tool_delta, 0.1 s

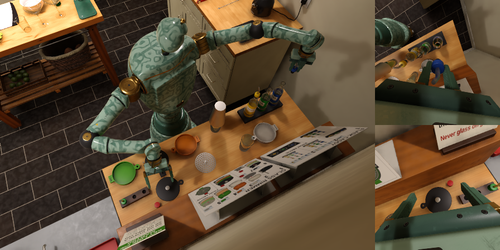R -141 1243 282, 17 77 -62, -96 -1 -28, 110. L 570 1039 842, -1 100 2, 98 1 -22, 29. Base. Camera 1444, 0 90 44, 100 0 0

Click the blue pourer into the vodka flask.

R500500500 L503499523500500500471 B500500500
